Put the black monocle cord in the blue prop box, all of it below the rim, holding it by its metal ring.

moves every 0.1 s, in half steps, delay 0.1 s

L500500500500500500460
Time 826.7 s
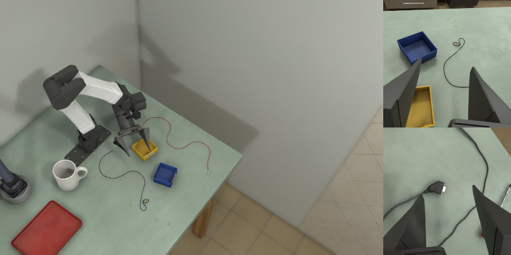C556 R389844318548582470514459410075 L478846452535546419411490456075

L498504498506504497460
L493508495517512494460
L489512489530524486470
L488516484545536477500
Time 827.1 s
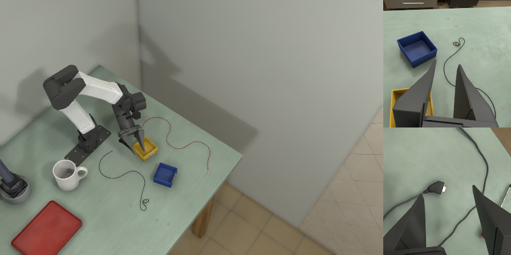C556 R389844318548582470514459410075 L478846452534547419410490457022

L489514476559552465500
L493510475568564456500
L494512471573574449500
L494514469573578447500
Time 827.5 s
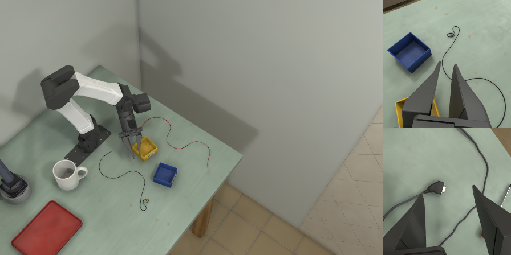C556 R389844318548582470514459410075 L476847447521563425402513483020

L494516467573582445500
L500516470572584442500
L506514470570584440500
L514508471568584436500
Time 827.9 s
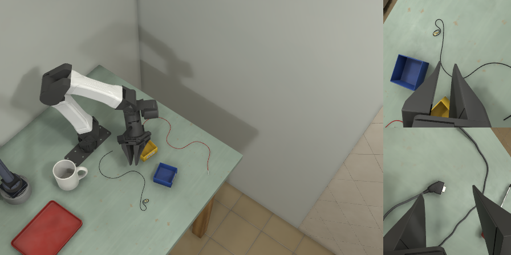C556 R389844318548582470514459410075 L473849441510577437408531523020

L522504470565584431500
L530500469561584429500
L540498467558584425500
L551496462554584420500
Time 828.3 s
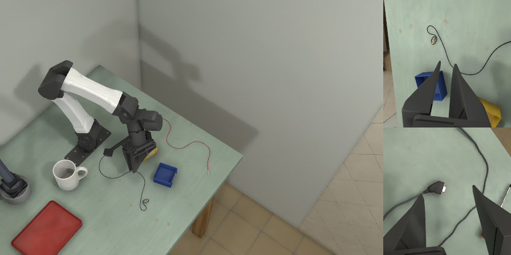C556 R389844318548582470514459410075 L472849435511589455436541565020

L557500461553582418500
L561506461551582418500
L560518469550580422500
L557536481552580426500
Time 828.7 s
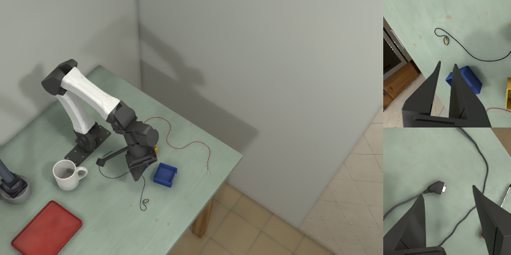C556 R389844318548582470514459410075 L476850428526591468487536592020

L554544487551576430500
L550548488549572433500
L539556491543562443500
L531558492536552452500
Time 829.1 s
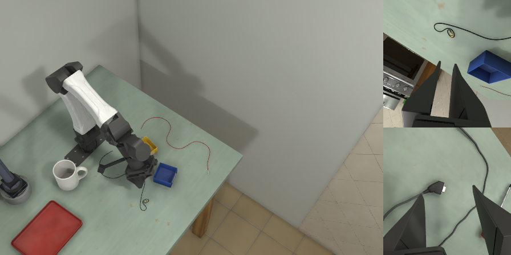C556 R389844318548582470514459410075 L480855425542587474528515595020

L527552491527540463500
L523546493519526474500
L519538494512516483500
L512532498509510491500
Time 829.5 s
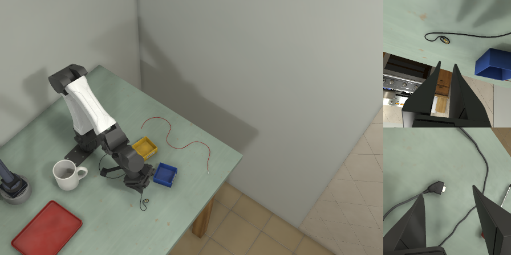C556 R389844318548582470514459410075 L482861424548584476542501591020

L508526501506506497500
hold
L502516502
hold
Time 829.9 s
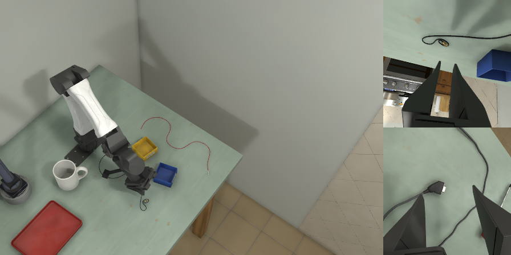C556 R389844318548582470514459410075 L483863424549584477544499590020

hold
L497512496501506504500
L492508485499516510500
L487512474498526518500
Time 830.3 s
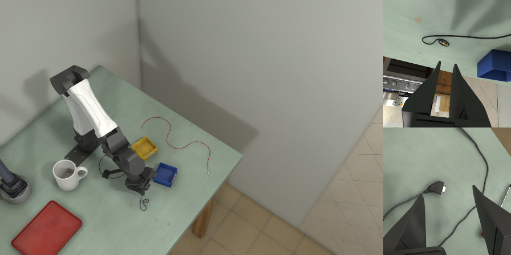C556 R389844318548582470514459410075 L483864424549584476545499589020

L480514465497534528500
L481514457494540532500
L486514452494542533500
L488516452494542533500
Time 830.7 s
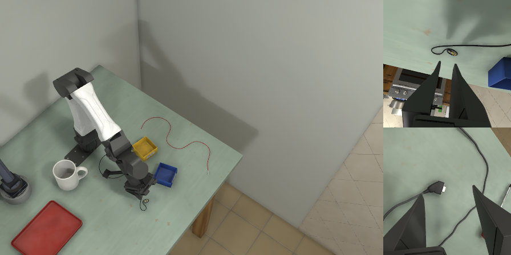C556 R389844318548582470514459410075 L481866420537588471555505583020

L488520454494540532500
L491522459495534528500
L496520465496526520500
L499522476
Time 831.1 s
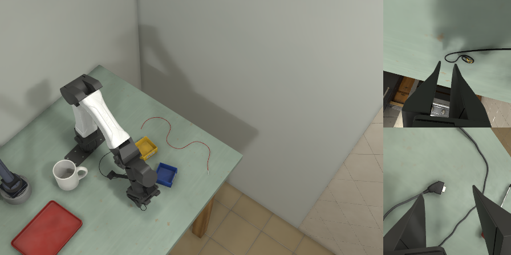C556 R389844318548582470514459410075 L480870413519591464567515573020

L502528484495510505500
L503532492
L504534497496504500500
L504534500498502500500
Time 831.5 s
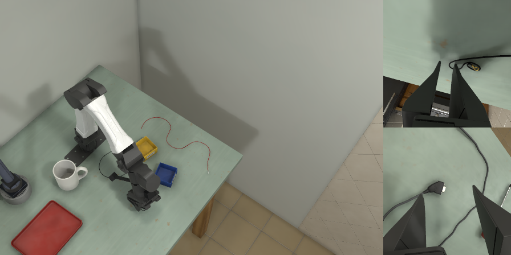C556 R389844318548582470514459410075 L479872412516591463569517570020

hold
L500534504
hold
hold
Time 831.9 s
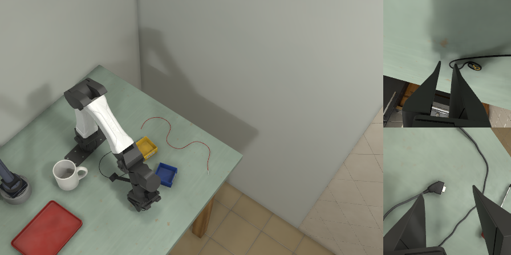C556 R389844318548582470514459410075 L480872412516591462569517570020

L487526504501506504500
L469514506503514506500
L453510506503522510500
L439508504504532513500
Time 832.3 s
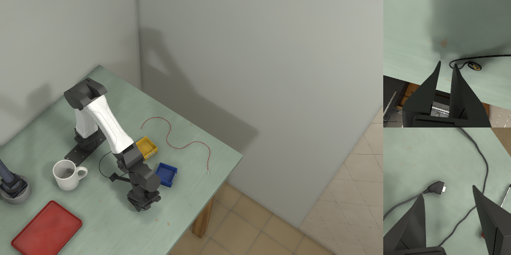C556 R389844318548582470514459410075 L479872412515591462570517569020

L425510507504540517500
L408512509505548523500
L396512513507550527500
L389510518506552529500
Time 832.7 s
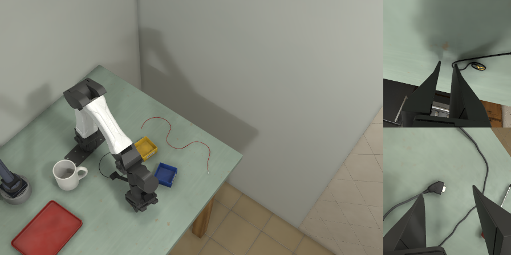C556 R389844318548582470514459410075 L477872411512591461579515560020

L382510526506552529500
L379510531506550529500
L380510540508546529500
L385510548509538527500
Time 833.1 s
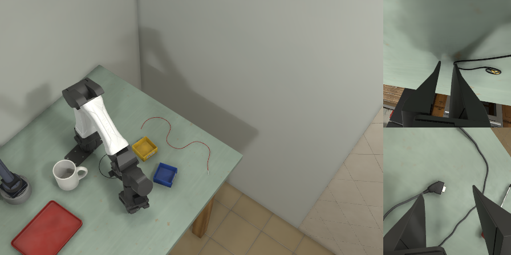C556 R389844318548582470514459410075 L469872410501591459589518541020

L389510553511528526500
L390510559513516526500
L398504562517506522500
L412498562520500519500
